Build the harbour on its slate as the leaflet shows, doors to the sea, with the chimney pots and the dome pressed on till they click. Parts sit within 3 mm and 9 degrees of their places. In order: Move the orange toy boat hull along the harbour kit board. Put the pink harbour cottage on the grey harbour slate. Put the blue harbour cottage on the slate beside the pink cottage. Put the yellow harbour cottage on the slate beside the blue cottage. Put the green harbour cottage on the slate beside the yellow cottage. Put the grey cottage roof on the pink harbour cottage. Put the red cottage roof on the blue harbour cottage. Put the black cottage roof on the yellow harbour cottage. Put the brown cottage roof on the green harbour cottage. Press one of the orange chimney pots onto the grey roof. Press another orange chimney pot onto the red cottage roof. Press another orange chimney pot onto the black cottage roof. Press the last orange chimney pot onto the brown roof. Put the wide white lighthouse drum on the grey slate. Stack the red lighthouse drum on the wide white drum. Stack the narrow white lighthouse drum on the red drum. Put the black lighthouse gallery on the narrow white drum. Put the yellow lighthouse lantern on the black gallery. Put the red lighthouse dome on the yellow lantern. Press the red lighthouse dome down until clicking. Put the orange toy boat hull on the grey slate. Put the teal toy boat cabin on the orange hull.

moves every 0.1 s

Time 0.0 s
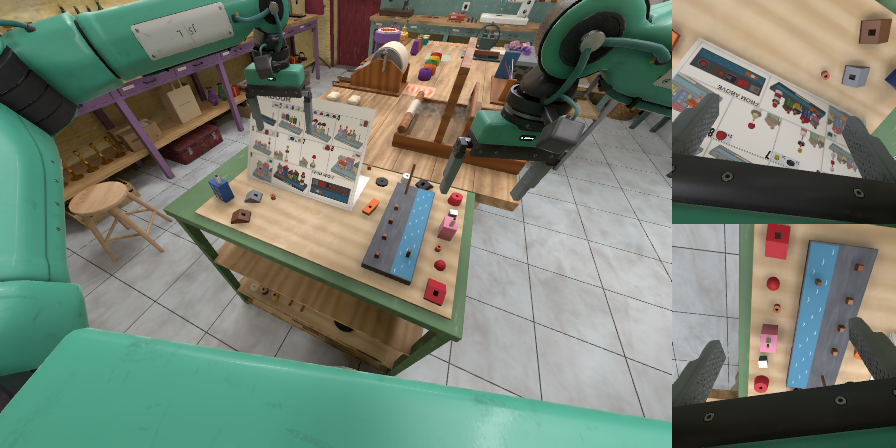C549 R565565330501600500401501513110e644523283 L470567385500600499401500512110e396524330

R500499499 L500499499
L502493499501501500500
L507484498502502500500
L520481497503504499500
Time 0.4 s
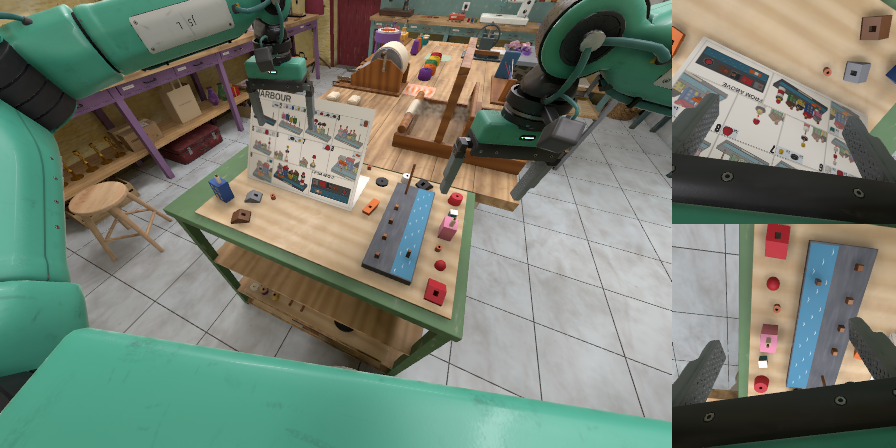C549 R565565330501600500401501513110e644523283 L473563385500600501401500515110e397523330

L537484496504507499495
L548491495505508499500
L553496494506508499484e535493511
L552500494506508499500e536494510
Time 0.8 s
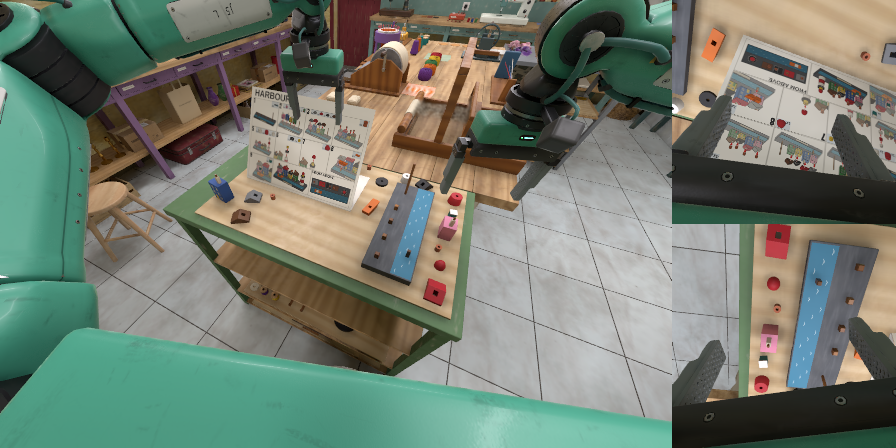C549 R565566330501600500401501513110e644523283 L493560383502600508404500526089e409520334

L552502494506508498484e537498510
L549510495505508498500e534503509
L546519495505508498484
L540529496506508497500
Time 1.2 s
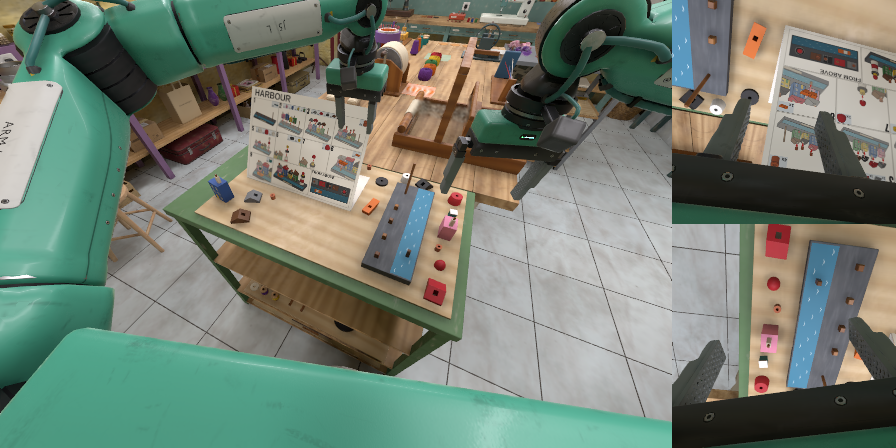C549 R565565330501600500401501513110e644523283 L515566382506599516407499538057e424519338

L532538497505509497485
L524544498505509497500
L518547498505508497500
L513549498505508496500
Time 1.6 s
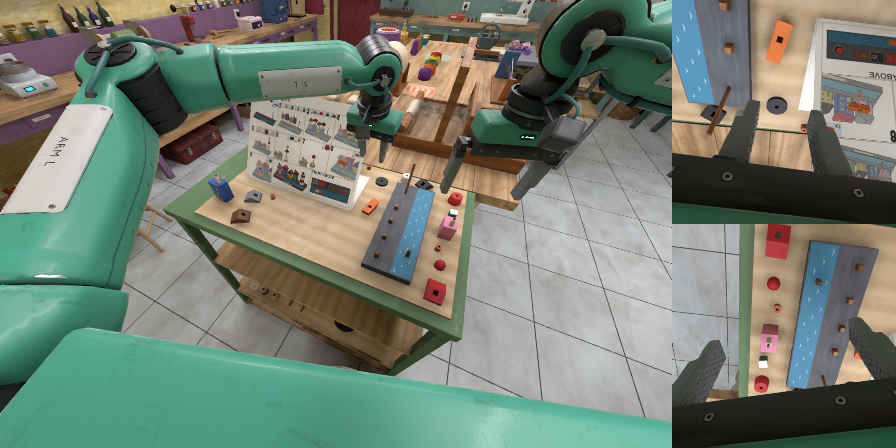C549 R565565330501600500401501513110e644523283 L525586381512597522413500549042e429529342

L509550499505508496500e499525506
L506548500505508497500
L503543500504507497500
L501534500503505497500
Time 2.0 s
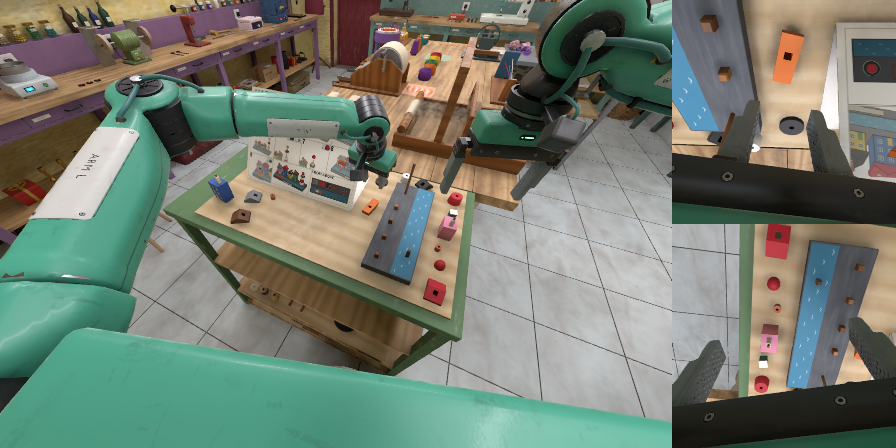C549 R565565330501600500401500513110e644523283 L528606382519595526419500559042e428539344

L500524499502503498500
L499513499501502499500
hold
L499500499
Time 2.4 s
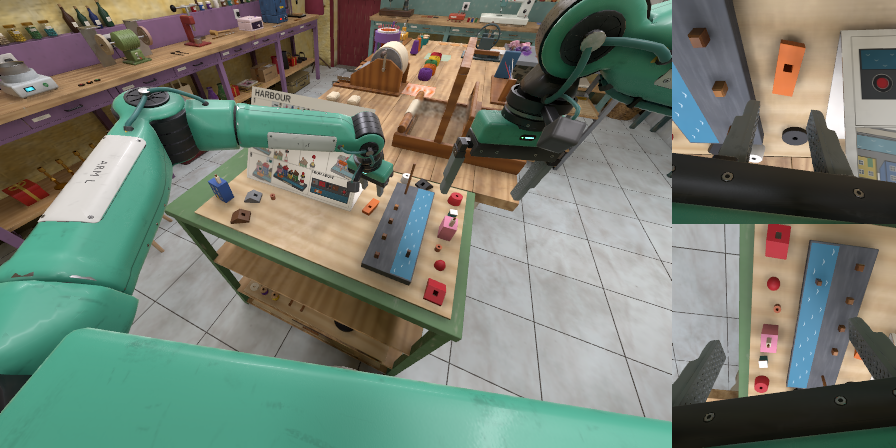C549 R565565330501600500401501513110e644523283 L528611382521594527420500561042e427544345

L499499499
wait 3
L498498498
hold
hold
L499500499
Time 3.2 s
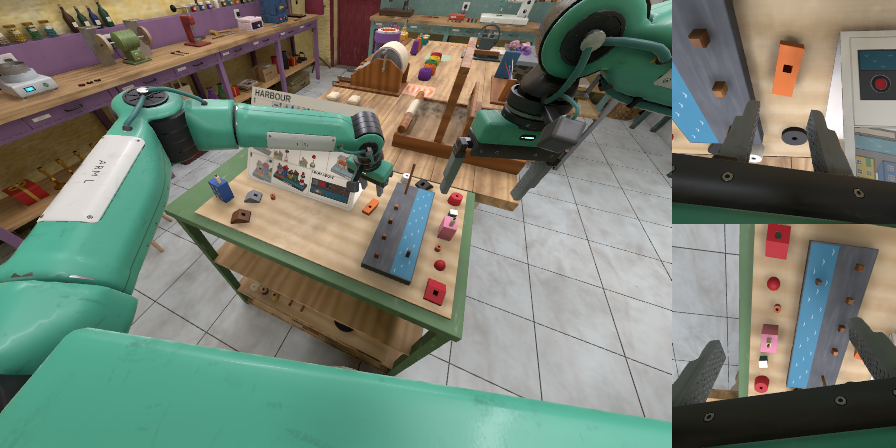C549 R565565330501600500401501513110e644523283 L528611381521594527420500561042e427544345

L499510500
L499521500501500501500
L500528500
L500530500
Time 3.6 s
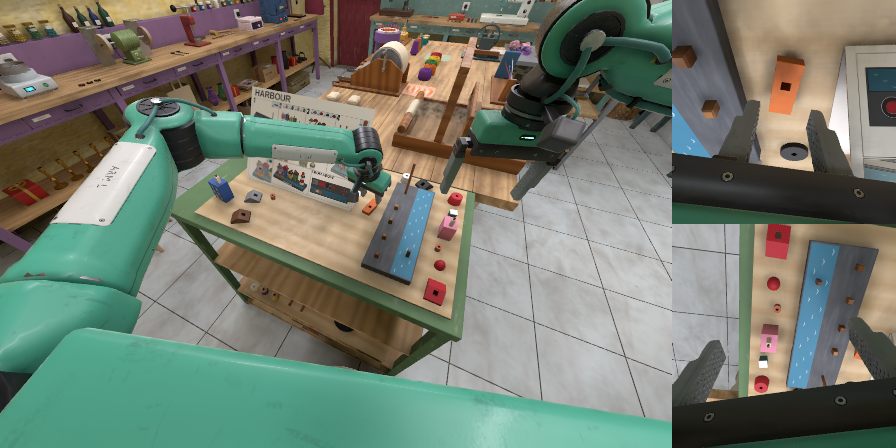C549 R565565330501600500401501513110e644523283 L528621382520594528421499561042e428548345

L498528499
L498523499
L499515499
L499509499500500500460
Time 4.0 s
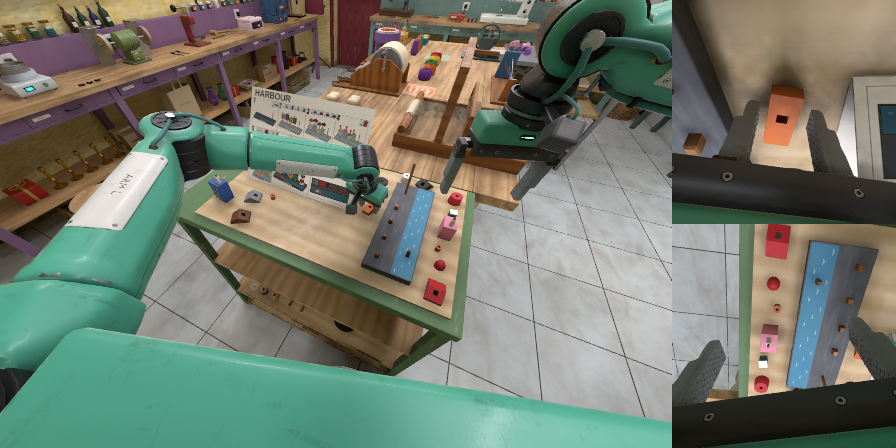C549 R565565330501600500401501513110e644523283 L528630382520594528420499561042e429553346

L499504499500500500460
L499502499500500499470
hold
hold
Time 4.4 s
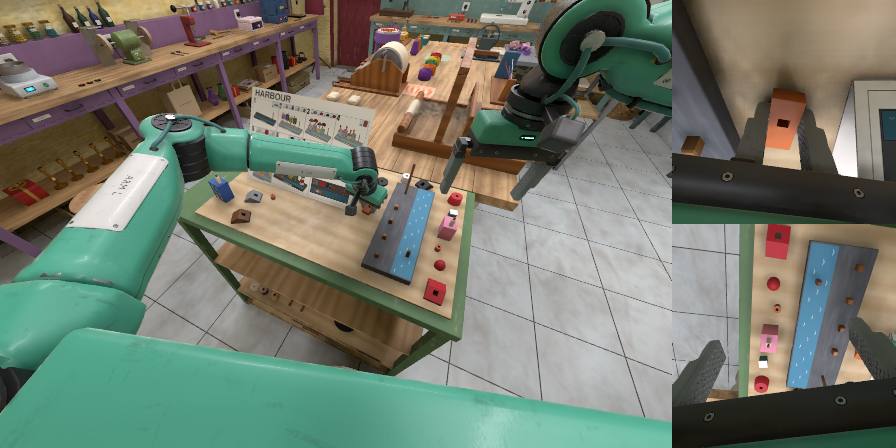C549 R565565330501600500401501513110e644523283 L528631382521594528420500560025e429554346

L499491498
L498479496
L492470487
L483470475
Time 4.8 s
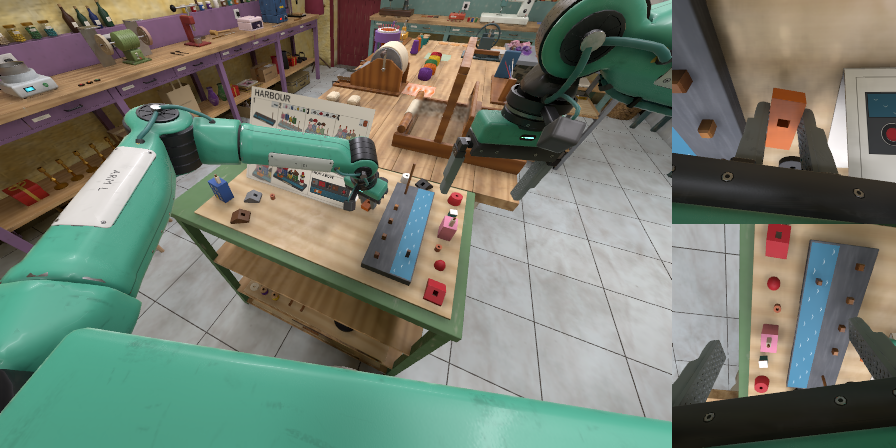C549 R565565330500600500401500513110e644523282 L526622378521594528420500560025e426550345

L477478466
L473490460e474489494
L471498457e474493493
L471499457e474495492
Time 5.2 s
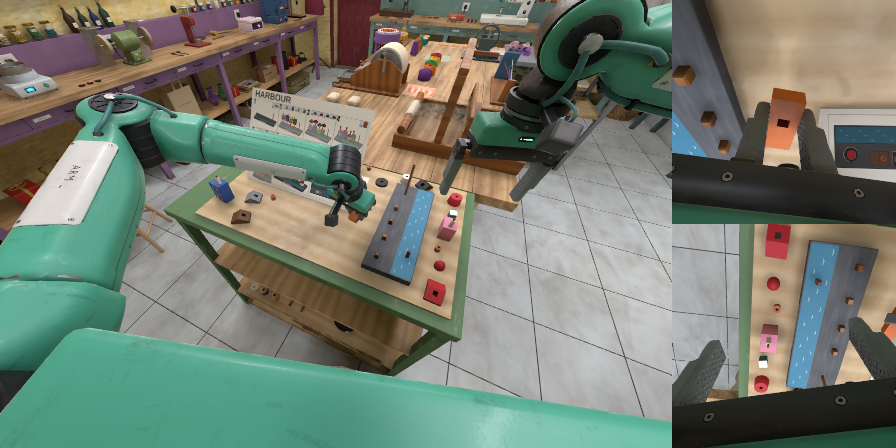C549 R565566330501600500401501513110e644523283 L516618363521594528420500560025e414545342

L471500457
L472500457
L473503459
L476506464
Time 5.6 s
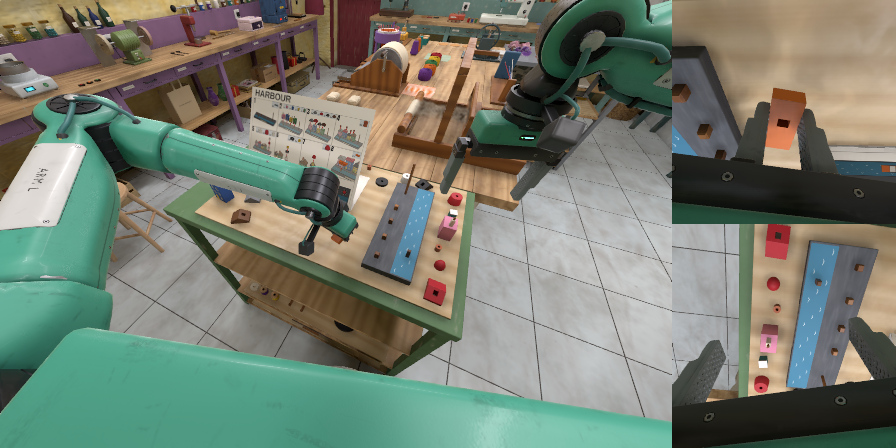C549 R565565330501600500401500513110e644523283 L503619343521594528420500560025e403544339

L483510475
L490513484
L495513492
L498510497
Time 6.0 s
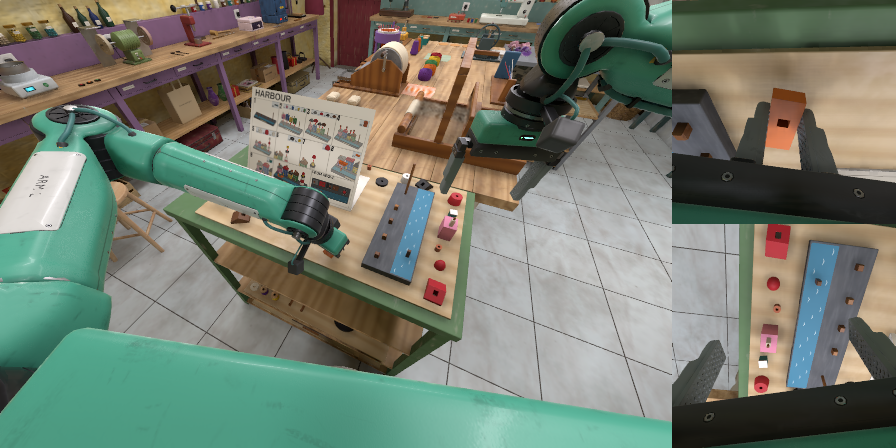C549 R565565330501600500401501513110e644523283 L500624337521594527420500560025e400547337

L499507499
L499504499
L500501499
L500500499
hold
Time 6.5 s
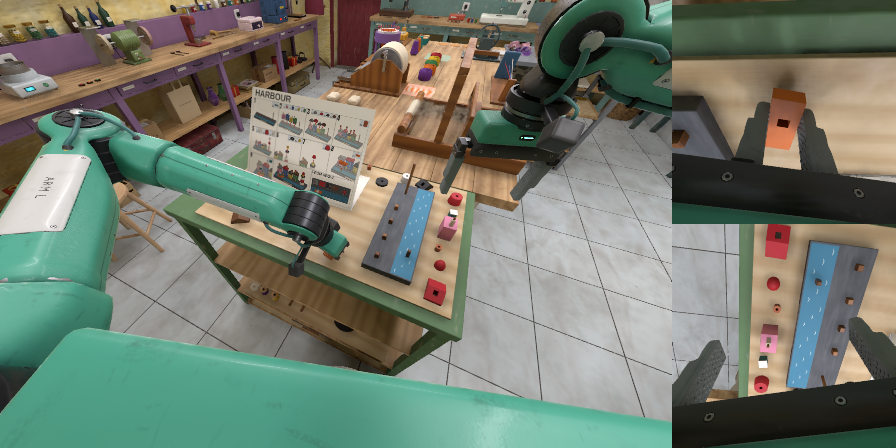C549 R565565330501600500401501513110e644523283 L500626337521594527420500560025e400549338

hold
L499504499
L499509499
L500510499
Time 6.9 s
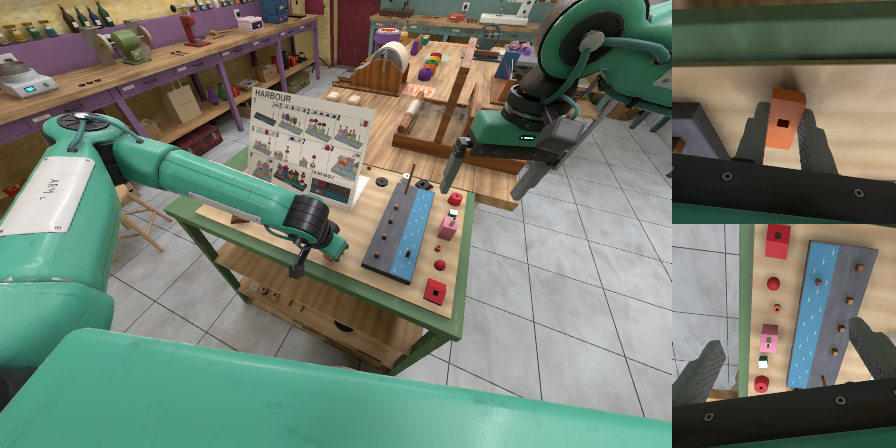C549 R565565330501600500401501513110e644523283 L500628337521594527420500561025e400550338

L500508499
L500506499
L499505499
hold
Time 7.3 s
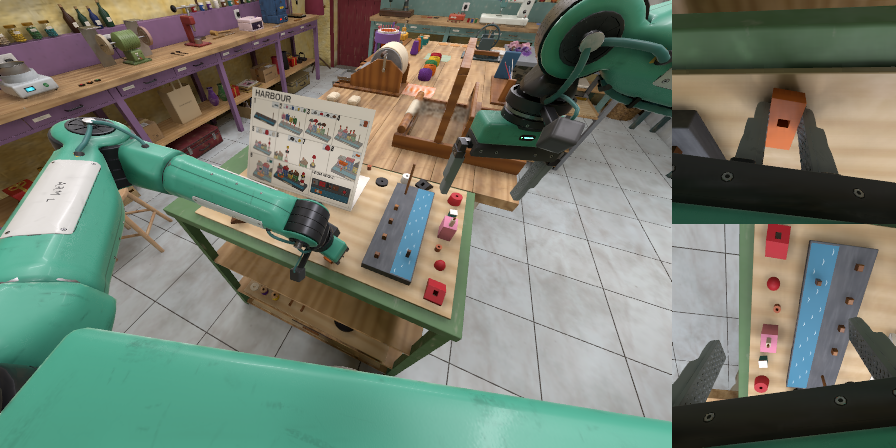C549 R565565330501600500401501513110e644523283 L500631337521594528420500561025e400552338

L499503499
hold
hold
L499503499500500500511
hold
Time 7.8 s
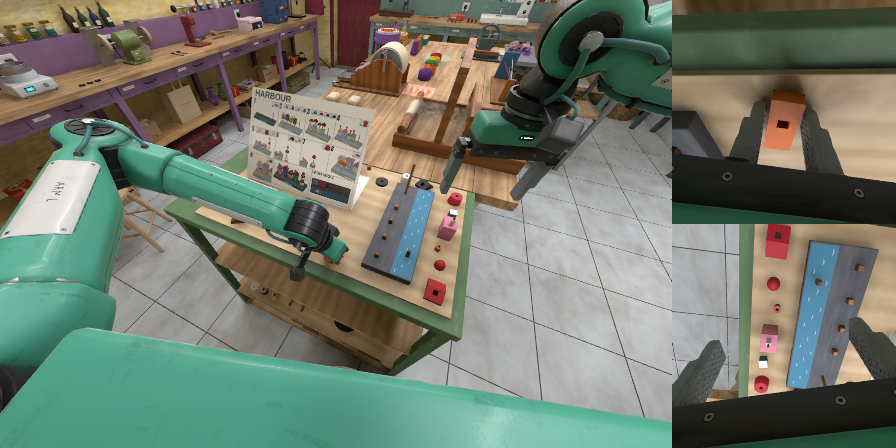C549 R565566330501600500401501513110e644523283 L500631337521594527420500561036e400553338

R499499499
L500500500
hold
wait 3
R499497499 L499497499e502496500
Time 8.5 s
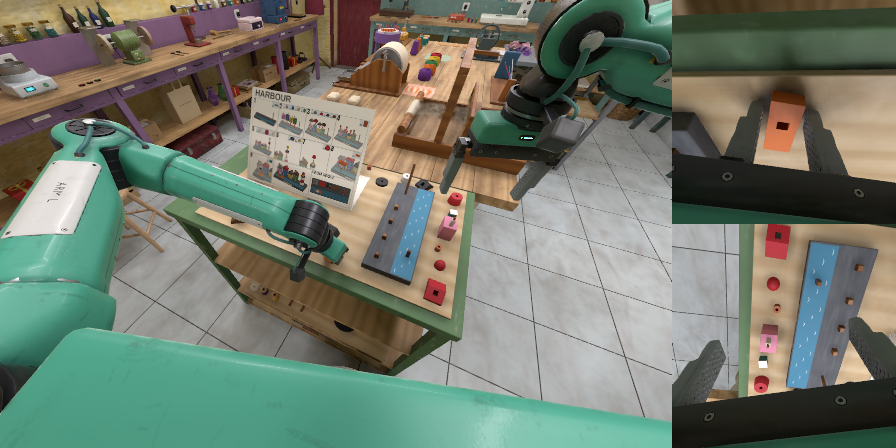C549 R565565330501600500401501513110e644523283 L500631337521594527420500561036e400553338

R499492499e499493501 L499493499e502490501
R500486499e500487501 L500486499e502485501
R500481498e500482501 L500481499e501482501
R499477498e499480501 L499478499e500480500
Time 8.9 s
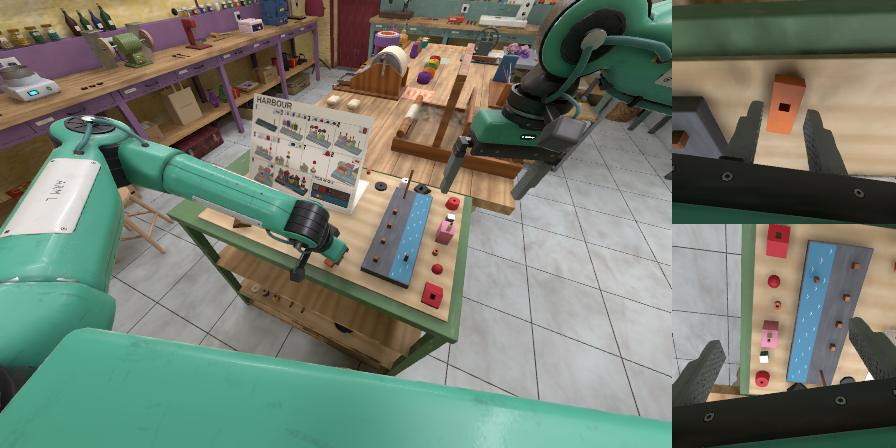C549 R565565330501600500401501513110e644524283 L500631337521594527420500561036e401553338

R499475499e498480502 L499475499e500479500
R499476499e499480502 L500475500e500478500
R499478499e499480502 L500478499e501479500
R500479499e499480501 L499480499e501481500
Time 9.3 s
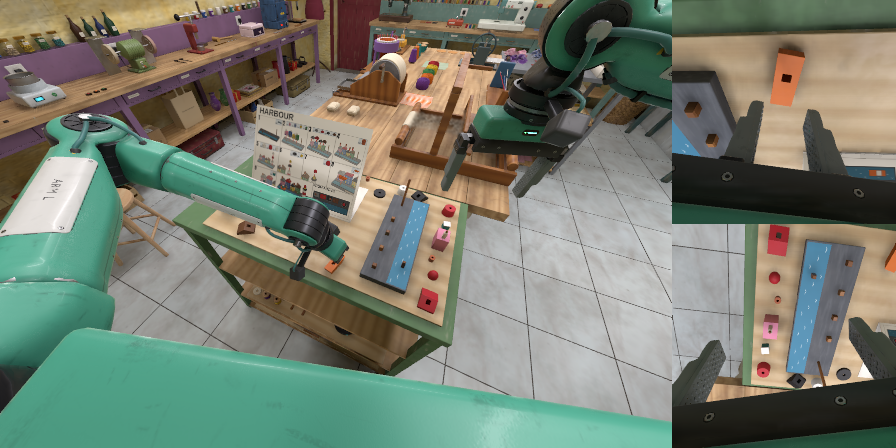C549 R565564330501600500401501513110e644523283 L500630337521594527420500561036e401552338

R500480499e500481501 L499481499e500482500
R499478499e499480501 L499478499e500480500
R499481499e499482502 L500480499e501482500
R499480498e499482502 L500480499e501482500
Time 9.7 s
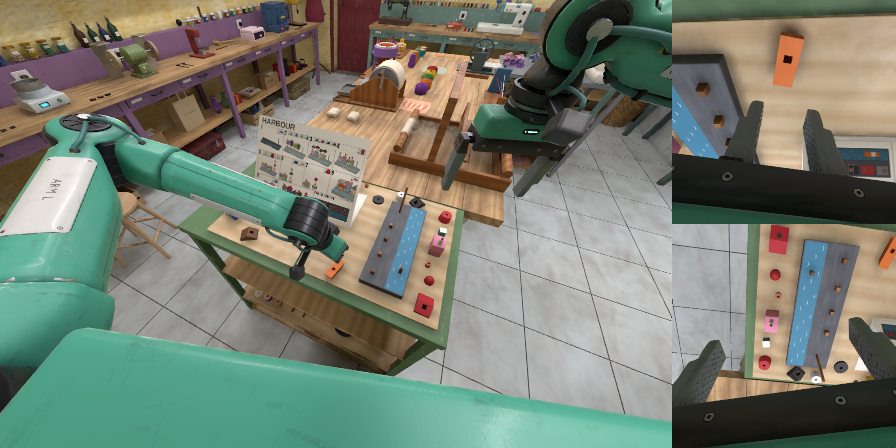C549 R565564330501600500401501513110e644523283 L500630337521594527420500561036e400552338

R499480498e500481501 L500481499e501481500
R499480499e500481501 L499480499e501481500
R499480499e499481502 L499480499e500481500
R499479499e499481502 L499479499e500481500
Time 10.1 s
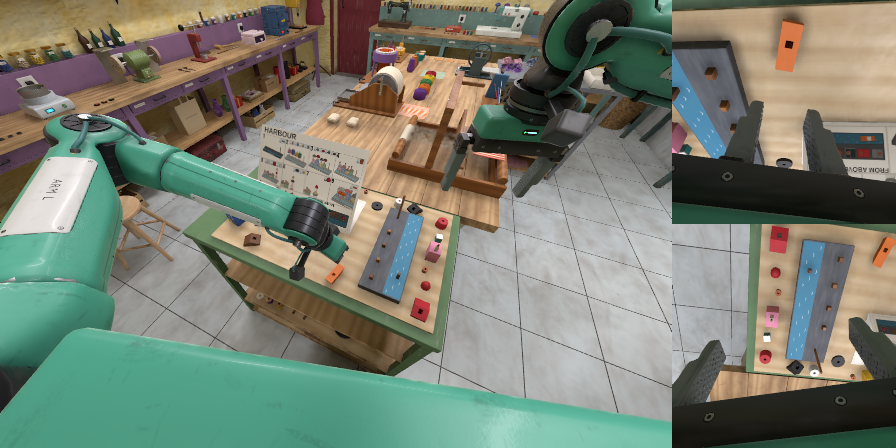C549 R565564330501600500401501513110e644522283 L500630337521594527420500561036e400551338

R500480499e500481501 L500480499e501481500
R500479499e500481501 L500479499e501481500
R499479499e499480501 L499479499e501481500
R499481498e499482502 L499481499e500482500
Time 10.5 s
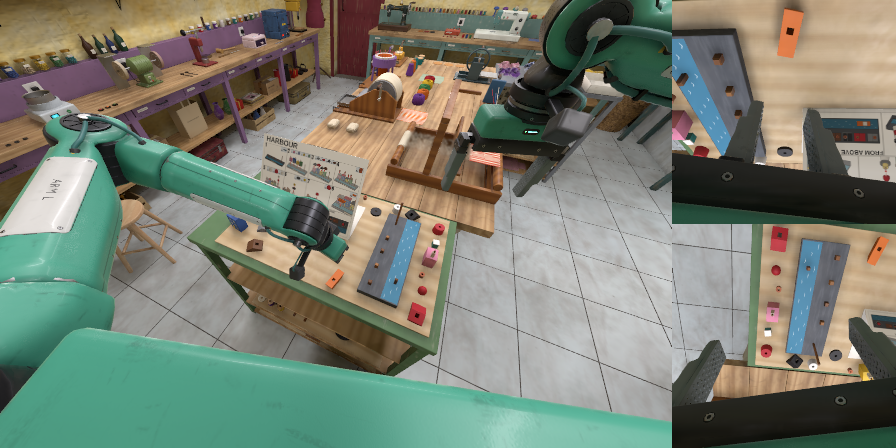C549 R565563330501600500401501513110e644523283 L499629337521594527420500561036e400552338

R499481498e500482502 L499481499e501482500
R499478499e500480502 L500479499e501479500
R500479499e499479501 L500479499e501479501
R500484499e500481501 L499483499e501483501
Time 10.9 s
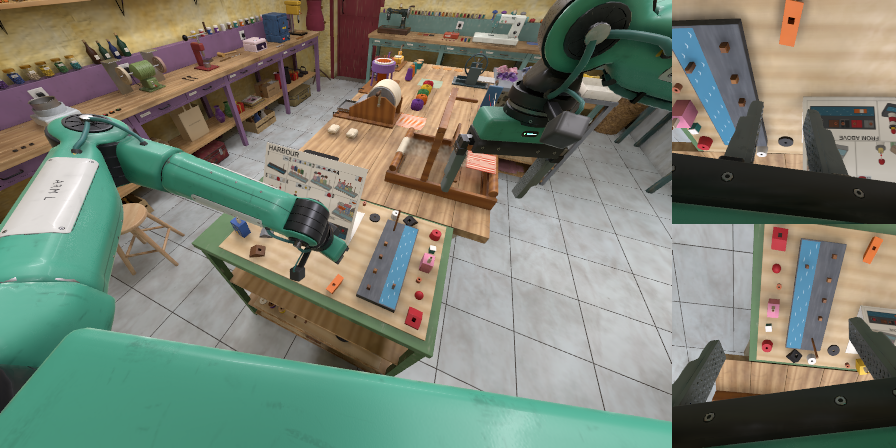C549 R565564330501600500401501513110e644524283 L500630337521594527420500561036e401552338

R499489499e500487502 L499489498e501488501
R499494499e500494502 L499494499e501494500
Le499498500
Re499501501 Le500501500
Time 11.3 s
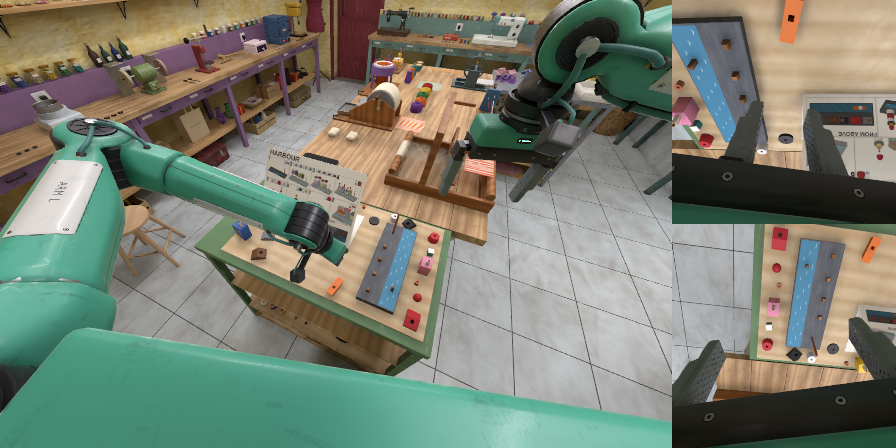C549 R565567330501600500401501513110e644524283 L499632337521594527420500561036e401553338

hold
R499498498
hold
R502493502 L494495498498500502500
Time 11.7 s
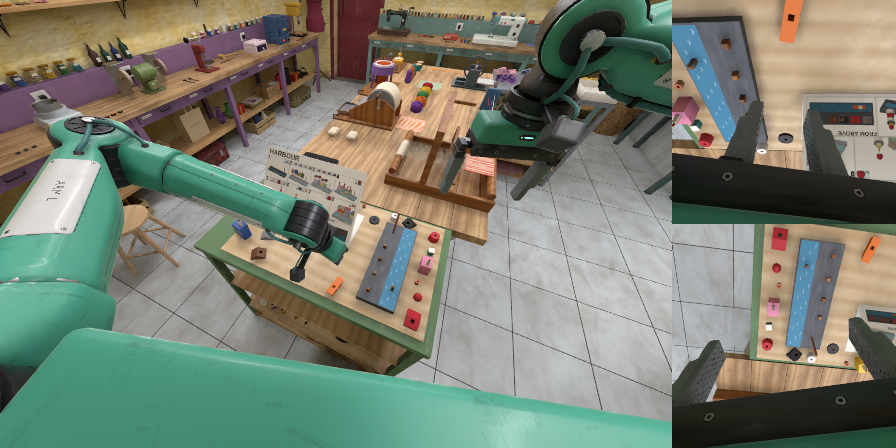C549 R565565330501600500401501513110e644523283 L499631337521594527420500561036e400552338

R506486509500501500500 L487489499496500504500
R513486521500502500500 L473489500492500506500
R521491534500503500500 L458494501488500509500
R523504539500504500500e498506507 L453499502487500510500
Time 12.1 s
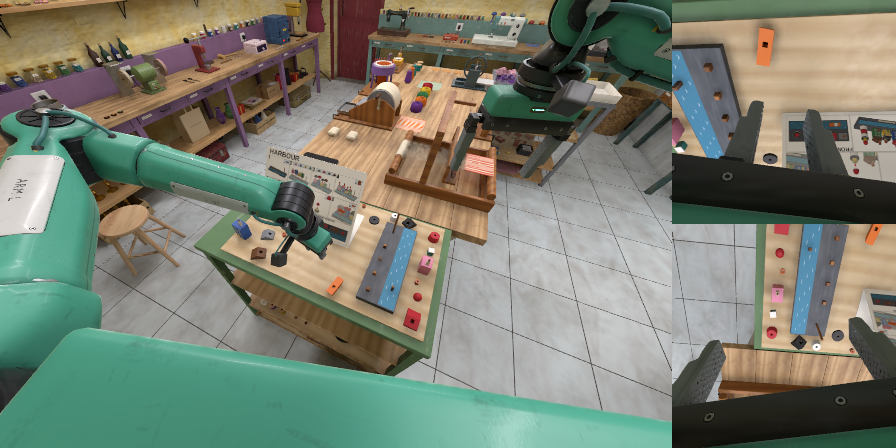C549 R571561339500600500401500516110e643523284 L488628338512598516420500561036e392547334

R522518536501504500491e499509507 L455503502488500510500
R518532528501503500500e501515507 L466508500490500508500
R514543519501503500481e502518506 L480510499493500506500
R509549512501504500500 L492507499496500503500
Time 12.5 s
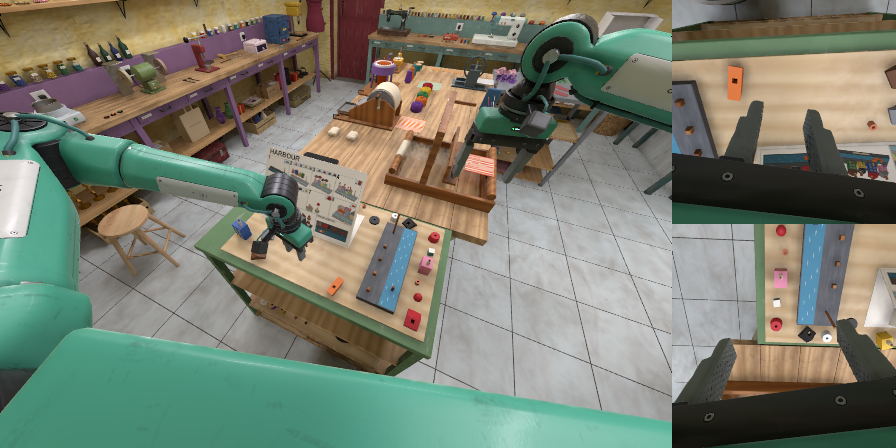C549 R580577353500600500402500522090e644529286 L474632338501600501421500561036e385546329

R506550508501504500489 L498502499
R504551505500503500500
R503551504500503500489
R503551504501504500500
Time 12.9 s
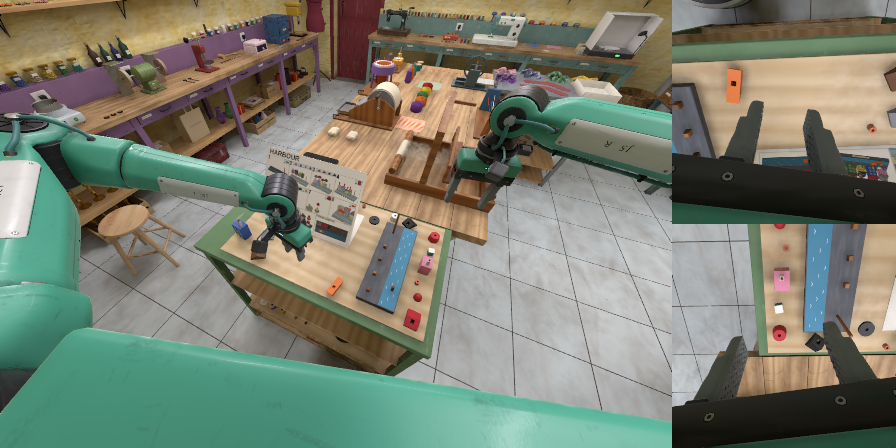C549 R581600356500600500404500527068e645539288 L473632338500600500420500561036e385547329

R502551503501504500489e499519506
R502551502500503500500e498519507
R501550502500503500495e496520509
R501551501501504500500e495521509
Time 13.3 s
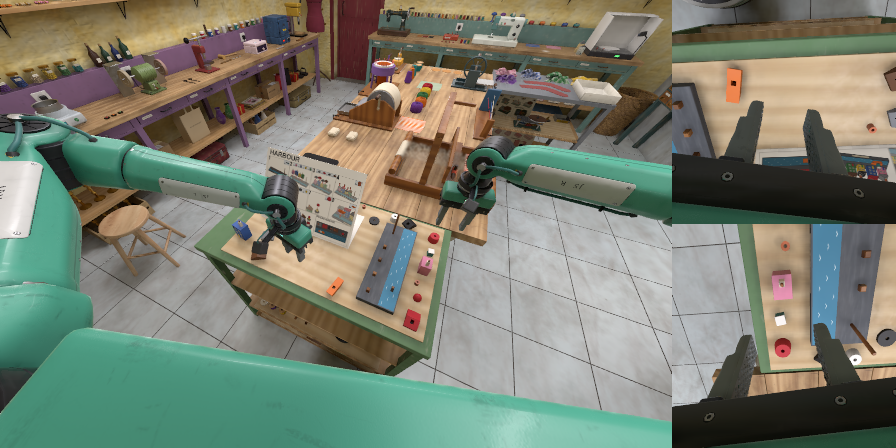C549 R582624357500600499405500532052e645548290 L473633338500600500420500561036e385547329

R500551501501504500500
R500551500501503500500
R500551500501503500500
R501547500500503500500
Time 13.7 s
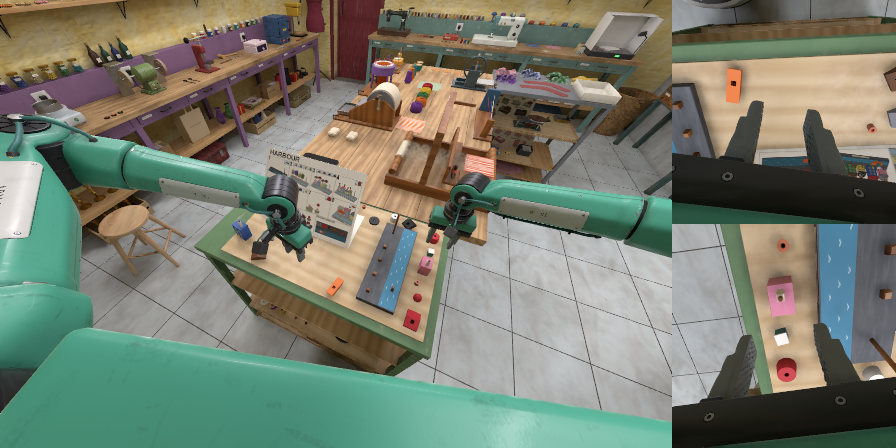C549 R583647358500600500407500536052e643558293 L473633338500600500420500561036e385547329

R500541499500503500500
R500533499
R500525499501502500500e494511506
R499513499
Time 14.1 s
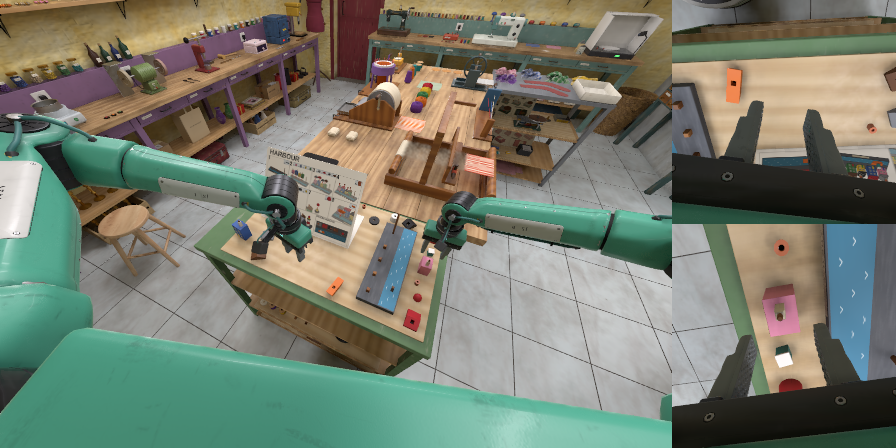C549 R583660358500600500408500539052e641565295 L473632338500600500420500561036e385547329

R499504499
hold
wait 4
R500498498 L500500499
hold
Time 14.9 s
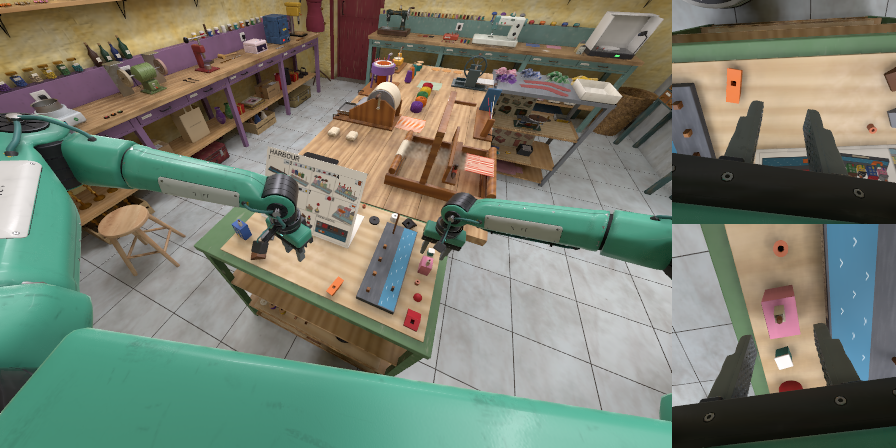C549 R583660358500600500408500539052e641565295 L473632338500600500420500561036e385547329

hold
R501510500
R503521500
R502530499
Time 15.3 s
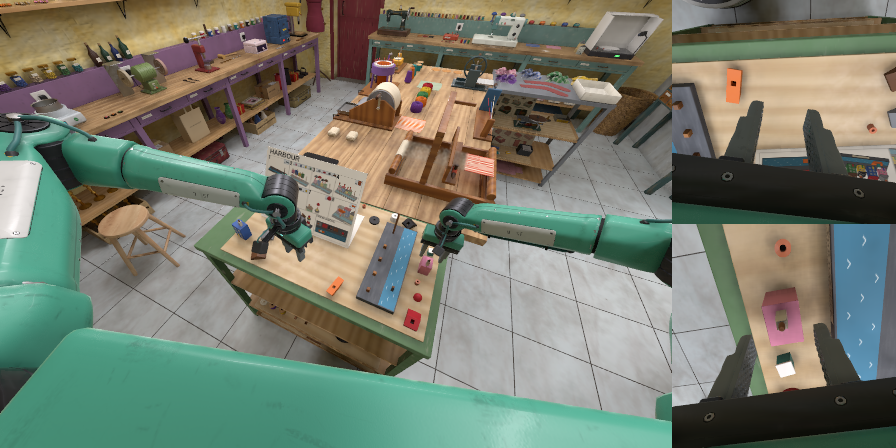C549 R584666358500600500408500539052e640568296 L473632338500600500420500561036e385547329

R501532500500500501500
R500530499
R499524499
R499516499 L500499498
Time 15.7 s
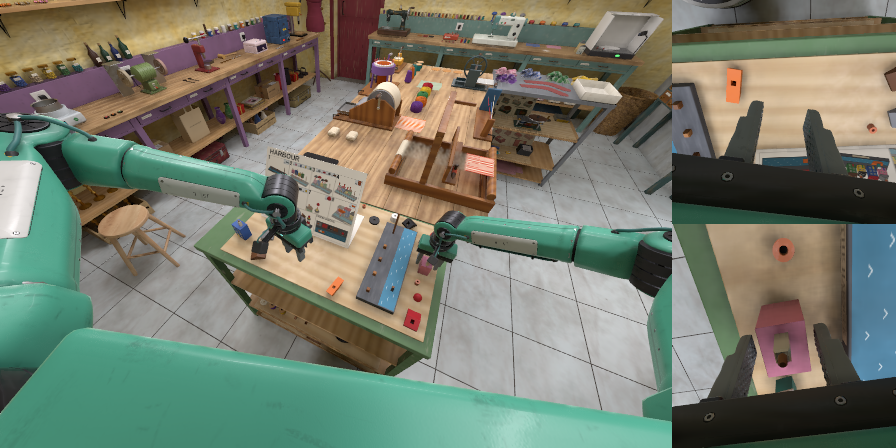C549 R584679358499600499408500539052e637575297 L473632338500600500420500561036e385547329

R500510499500500500460
R500505499500500500460
R499502499501500500460
R500501499501500500490
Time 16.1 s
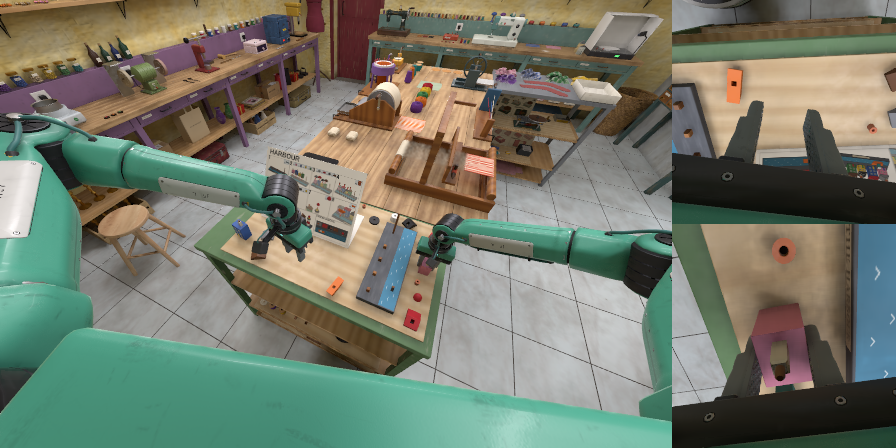C549 R584681358500600500408500539036e636576298 L473632338500600500420500561036e385547329

R500501499500500500490
R500501499500500500490
hold
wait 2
R499490499
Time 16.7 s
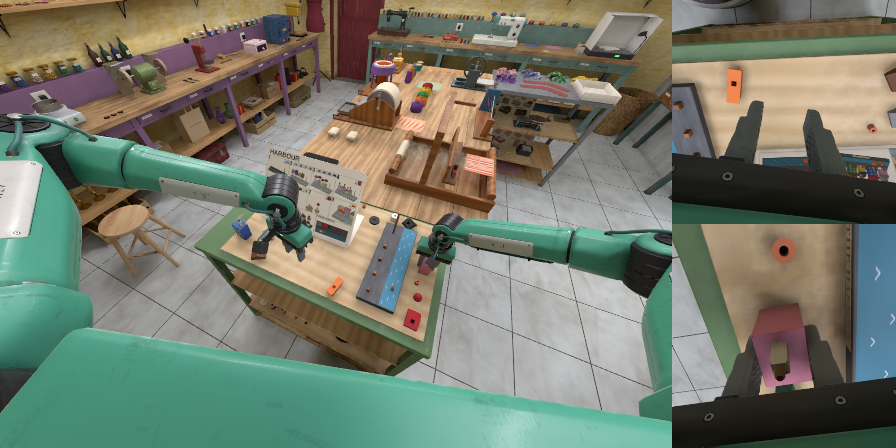C549 R584681358500600500408500539036e636576298 L473632338500600500420500561036e386547329

R498478498e504487500
R493464495
R485457491
R474462487499501500500
